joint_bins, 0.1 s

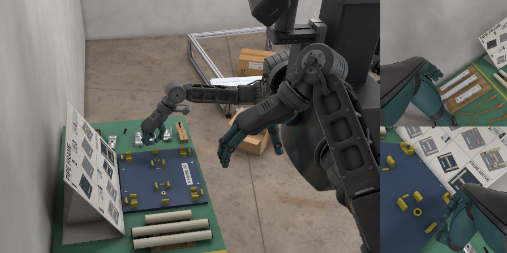R joints -19 42 18 111 59 -63 -25, 436 -437 815, 2 -2 -100, 92 39 1, 1, tips 17 34 106, 18 57 108, 7 43 66, -10 41 59. L joints 120 71 -56 135 108 -110 66, 293 246 1296, 0 0 -100, -100 0 0, 96, tips 15 12 123, 21 -106 124, 4 -106 125, -13 -107 122. Torso joints 338. Base. Camera 544 908 1848, -15 -80 -58, -99 17 2

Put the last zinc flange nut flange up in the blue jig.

128 117 124 138 98 123 158 0 128 128 128 128 128 128 128 128 128 128 128 128 128 128 128 128 128 128 128 255 128 128 128 128 128 128 128 128 128 128 128 128 128 128 128 128
